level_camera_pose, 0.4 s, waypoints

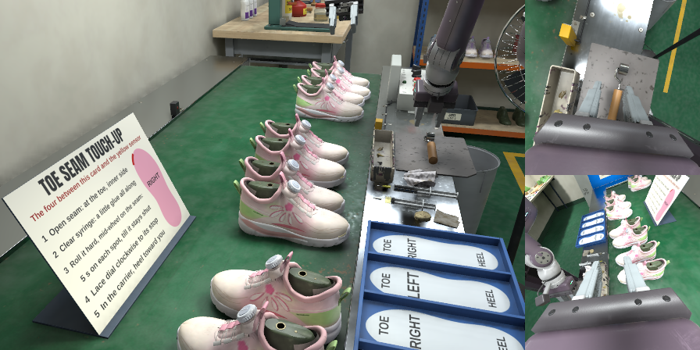R 198 197 1176, -13 49 -86, -97 11 22, 40. L 427 423 1125, 11 87 48, 98 -2 -20, 40. Base. Camera 512, 0 46 89, 100 0 0
R549549544487549414403511522040 L607606531511587548598498480040 B500500500

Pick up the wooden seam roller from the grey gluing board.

L611615532512587548597501475040
